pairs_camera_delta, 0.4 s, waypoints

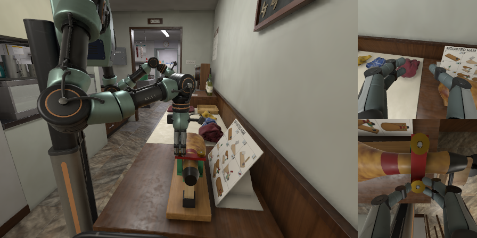R 5 112 606, -1 96 30, -3 30 -95, 20, tips 0 -19 145, 12 17 146, -12 18 146. L 37 -246 1117, 85 48 23, 5 36 -93, 48, tips 0 33 145, 12 -32 147, -12 -32 147. Base. Camera 556, 1 -95 -30

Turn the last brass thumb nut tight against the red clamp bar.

R: position x=+1 y=+0 z=+0 rotation rx=-0.5 ry=+38.2 rz=+12.1 grip=+3 thumb thumb_x=+0 thumb_y=-2 thumb_z=+0 index index_x=+0 index_y=+2 index_z=+0 middle middle_x=+0 middle_y=+2 middle_z=+0 | L: position x=+0 y=+0 z=+0 grip=+1 thumb thumb_x=+0 thumb_y=+0 thumb_z=+0 index index_x=+0 index_y=+0 index_z=-1 middle middle_x=+0 middle_y=+0 middle_z=+0 | base forward=+0 left=+0 turn_left=+0.0
